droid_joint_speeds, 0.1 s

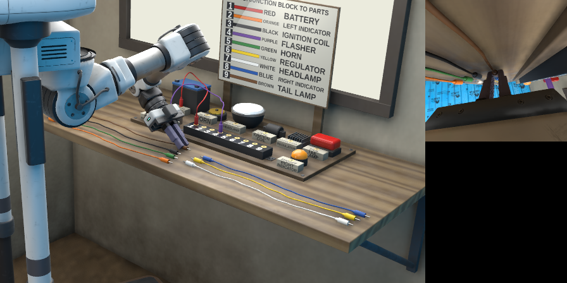R joints -7 106 -123 96 93 -106 -14, 658 221 18, 26 -73 -64, 94 34 0, 11. Torso joints 628. Base. Camera -218 -1372 727, 49 80 -36, 86 -51 5

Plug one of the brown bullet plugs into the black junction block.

[0.36, 0.19, 0.36, 0.06, 0.27, 0.05, -0.04, 1.00, 0.001, 0.000, 0.000, 0.00]
